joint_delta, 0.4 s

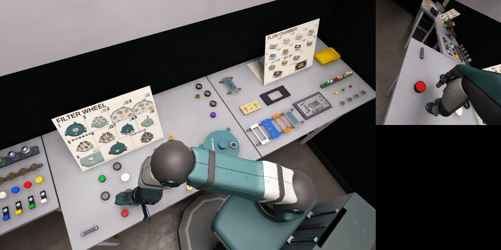R joints -43 65 111 -33 0, 412 355 902, 0 -1 -100, 72 69 0, 28, tips 15 17 124, 16 77 126, 6 44 74. Torso joints 870. Base. Camera 178 338 1943, 31 -37 -88, -65 -75 9

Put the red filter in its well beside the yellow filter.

R461523461515505501t500500500i500500500m501500500 B500500500
